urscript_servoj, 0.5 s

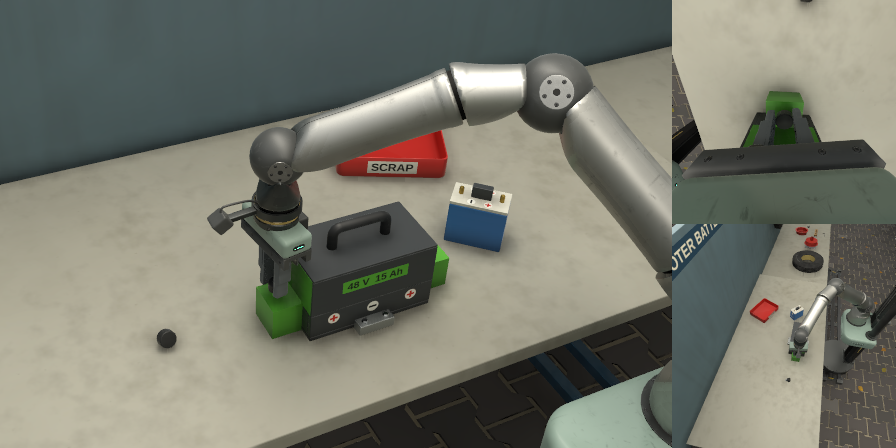R joints -21 51 44 76 -36 67 -31, 467 451 926, 0 0 -100, 99 16 0, 24. Torso joints 493. Camera -519 916 1918, 68 -39 -63, -45 -89 6
servoj([-0.3737, 0.8878, 0.7683, 1.3306, -0.6275, 1.1640, -0.5331])
rq_move(199)
set_torso([0.493])

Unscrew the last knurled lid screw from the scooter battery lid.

servoj([-0.3009, 0.9383, 0.9169, 1.3523, -0.7542, 1.2088, -1.1681])
rq_move(164)
